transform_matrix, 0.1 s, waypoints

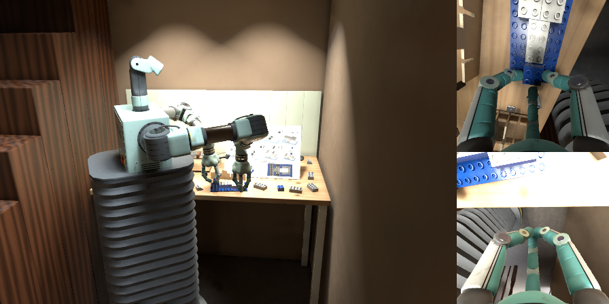R 467 9 60, 0 0 -100, 49 -87 0, 0, tips 0 -7 146, 5 5 147, -8 5 147. L 390 185 49, 12 -3 -99, 26 -96 6, 30, tips 0 25 146, 22 -13 146, -16 -9 144. Base. Camera -185 -1382 810, 36 87 -34, 92 -39 -1
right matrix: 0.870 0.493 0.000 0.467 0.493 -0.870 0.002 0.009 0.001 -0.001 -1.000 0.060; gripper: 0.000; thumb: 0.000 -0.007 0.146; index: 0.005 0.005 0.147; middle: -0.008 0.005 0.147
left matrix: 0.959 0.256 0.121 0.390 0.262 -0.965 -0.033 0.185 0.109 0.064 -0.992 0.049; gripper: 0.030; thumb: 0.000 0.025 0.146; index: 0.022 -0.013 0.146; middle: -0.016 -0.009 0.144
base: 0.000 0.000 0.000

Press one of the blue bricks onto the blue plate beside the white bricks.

right matrix: 0.870 0.493 0.000 0.467 0.493 -0.870 0.002 0.009 0.001 -0.002 -1.000 0.060; thumb: 0.000 -0.003 0.145; index: 0.001 0.002 0.145; middle: -0.003 0.004 0.145
left matrix: 0.959 0.255 0.122 0.391 0.261 -0.965 -0.034 0.184 0.109 0.064 -0.992 0.034; gripper: 0.015; thumb: 0.000 0.021 0.145; index: 0.019 -0.007 0.144; middle: -0.015 -0.009 0.144
